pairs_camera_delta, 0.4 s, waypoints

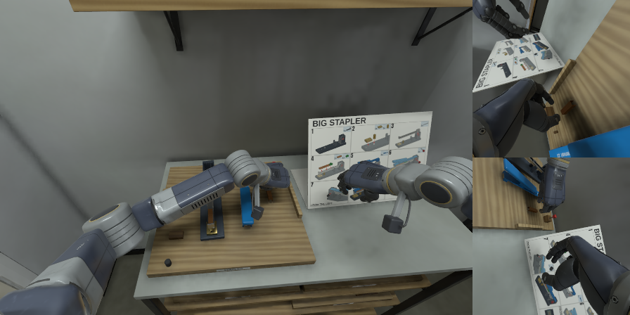R 326 98 581, 30 49 82, -70 -47 54, 29, tips 15 25 124, 24 69 126, 6 68 125, -10 41 66, -21 39 60. L 114 95 695, -7 31 95, -99 8 -10, 13, tips 15 -27 124, 15 -66 125, 6 -44 74, -10 -40 66, -22 -39 60. Base. Camera 611, 0 -75 -66

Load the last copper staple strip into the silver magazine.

R: position x=+0 y=+0 z=+0 thumb thumb_x=+0 thumb_y=-1 thumb_z=+0 index index_x=+0 index_y=+0 index_z=+0 middle middle_x=+0 middle_y=+0 middle_z=+0 ring ring_x=+0 ring_y=+0 ring_z=+0 little little_x=-1 little_y=+0 little_z=-1 | L: position x=+0 y=+28 z=+28 rotation rx=+0.7 ry=+2.4 rz=+2.1 grip=-1 thumb thumb_x=+0 thumb_y=+0 thumb_z=+0 index index_x=+0 index_y=+0 index_z=+0 middle middle_x=+0 middle_y=+0 middle_z=+1 ring ring_x=+0 ring_y=+0 ring_z=+1 little little_x=+0 little_y=+0 little_z=+0
